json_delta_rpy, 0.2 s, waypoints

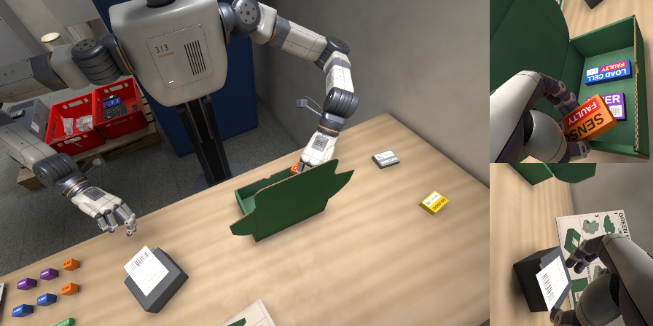R 434 -342 153, 52 -11 -85, 54 81 22, 57, tips 15 11 124, 24 82 125, 7 83 125, -10 40 66, -21 39 59. L 495 220 126, 3 -6 -100, -50 86 -7, 37, tips 15 -18 125, 24 -71 126, 7 -70 126, -10 -42 56, -22 -42 51. Base. Camera 812 -65 726, -58 17 -79, 41 91 -11

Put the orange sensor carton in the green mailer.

{"right": {"position": {"x": -0.2, "y": -0.4, "z": -0.1}, "rotation": {"roll": 0.1, "pitch": 0.0, "yaw": 0.0}, "grip": 0.60, "thumb": {"thumb_x": 0.1, "thumb_y": 0.0, "thumb_z": 0.0}, "index": {"index_x": -0.5, "index_y": -0.4, "index_z": -0.5}, "middle": {"middle_x": 0.0, "middle_y": 0.2, "middle_z": 0.0}, "ring": {"ring_x": 0.0, "ring_y": -0.3, "ring_z": -0.7}, "little": {"little_x": 0.1, "little_y": -0.1, "little_z": -0.4}}, "left": {"position": {"x": 10.1, "y": -43.1, "z": 3.0}, "rotation": {"roll": 0.0, "pitch": 0.0, "yaw": -19.5}, "grip": 0.23, "thumb": {"thumb_x": 0.8, "thumb_y": -12.9, "thumb_z": -2.0}, "index": {"index_x": -0.7, "index_y": 6.0, "index_z": -1.1}, "middle": {"middle_x": -1.0, "middle_y": 6.0, "middle_z": -1.0}, "ring": {"ring_x": -0.1, "ring_y": -0.3, "ring_z": -0.1}, "little": {"little_x": 0.7, "little_y": 0.8, "little_z": 0.8}}, "base": {"forward": 0.0, "left": -0.2, "turn_left": 0.0}}
